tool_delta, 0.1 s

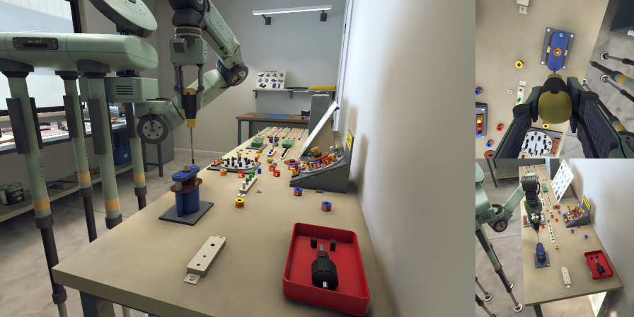R -122 36 692, 0 100 0, -99 0 11, 31. Base. Camera 331, 0 26 97, 100 -1 0

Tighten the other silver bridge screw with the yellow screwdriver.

R501499500500500444491 B500500500
